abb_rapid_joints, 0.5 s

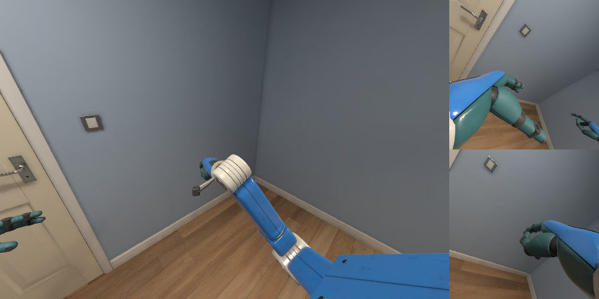R joints 35 26 -9 130 8 -101 33, 582 -178 316, 42 -1 -91, 90 -9 42, 0, tips 32 78 95, 28 110 122, 6 40 64. L joints 16 27 31 124 78 -84 73, 510 251 367, 18 -98 -13, -95 -20 24, 96, tips 15 12 123, 21 -106 124, 4 -106 125. Torso joints 584. Base. Camera 137 -37 649, 83 -39 -41, -42 -91 0
T_ROB_R: MoveAbsJ [35.4,25.8,-9.2,129.9,8.0,-101.1,32.8], vmax, fine, tool0;
T_ROB_R: g_MoveTo 0.0;
T_ROB_R: Set_thumb [32.3,78.3,94.7];
T_ROB_R: Set_index [28.3,109.8,121.7];
T_ROB_R: Set_middle [5.6,40.2,64.2];
T_ROB_L: MoveAbsJ [16.1,27.1,30.9,124.1,77.9,-84.3,72.9], vmax, fine, tool0;
T_ROB_L: g_MoveTo 96.0;
T_ROB_L: Set_thumb [15.1,11.9,123.1];
T_ROB_L: Set_index [21.2,-105.6,124.3];
T_ROB_L: Set_middle [4.1,-106.2,125.3];
Set_torso [584.2];
Set_base [0.0,0.0,0.0];

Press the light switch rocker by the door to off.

T_ROB_R: MoveAbsJ [35.4,25.8,-9.2,129.9,8.1,-101.1,32.8], vmax, fine, tool0;
T_ROB_R: Set_thumb [33.0,78.5,94.3];
T_ROB_R: Set_index [28.3,109.7,121.8];
T_ROB_R: Set_middle [5.6,40.2,64.1];
Set_base [0.0,1.6,1.3];
